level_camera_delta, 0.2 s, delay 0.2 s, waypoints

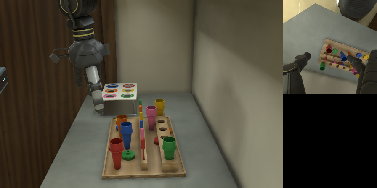R -147 300 838, 8 100 3, -30 0 95, 116, tips 0 -73 176, 30 123 159, 0 66 178, -30 123 159. Camera 570, -1 33 94, 100 2 0

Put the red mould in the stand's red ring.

R521533506501495494472t500512499i500502499m500481500r500502499
